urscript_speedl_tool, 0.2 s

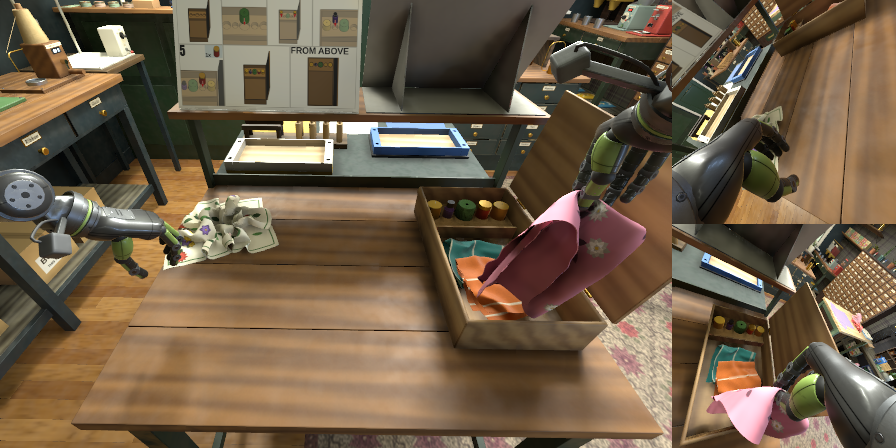R 338 238 347, 0 100 0, 54 -1 84, 0, tips 13 33 123, 21 47 124, 7 48 126, -13 47 122, -28 49 109. L -324 429 388, 0 100 1, -75 0 -66, 36, tips 15 -21 124, 21 -72 125, 4 -72 125, -13 -73 122, -28 -74 109. Base. Head 0 40. Camera 538, 1 65 76, 100 -1 0

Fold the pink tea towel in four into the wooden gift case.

speedl(in_tool([0.000, 0.000, 0.000, 0.00, 0.00, 0.00]), a=5) # right
rq_move(255) # right
set_thumb([0.000, 0.000, 0.000]) # right
set_index([0.000, 0.000, 0.000]) # right
set_middle([0.000, 0.000, 0.000]) # right
set_ring([0.000, 0.000, 0.000]) # right
set_little([0.000, 0.000, 0.000]) # right
speedl(in_tool([0.000, 0.000, 0.000, 0.00, 0.00, 0.00]), a=5) # left
rq_move(159) # left
set_thumb([0.000, 0.000, 0.000]) # left
set_index([0.000, 0.000, 0.000]) # left
set_middle([0.000, 0.000, 0.000]) # left
set_ring([0.000, 0.000, 0.000]) # left
set_little([0.000, 0.000, 0.000]) # left
set_base([0.000, 0.000, 0.00])
set_head([0.00, 0.00])
